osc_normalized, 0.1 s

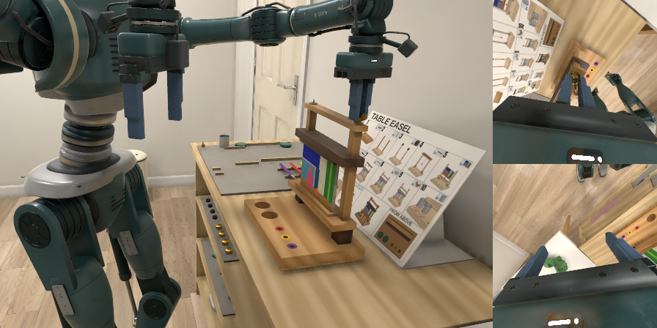R 302 -265 353, 0 0 -100, 0 100 0, 110. L 594 44 329, 2 0 -100, -71 -70 -1, 13. Base. Camera 565 -769 483, -23 92 -33, 97 25 4

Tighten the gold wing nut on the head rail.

[0.000, 0.000, 0.000, 0.000, 0.000, 0.000, -1.00, -0.002, -0.003, 0.000, 0.005, -0.004, -0.148, 0.88, 0.000, 0.000, 0.000]
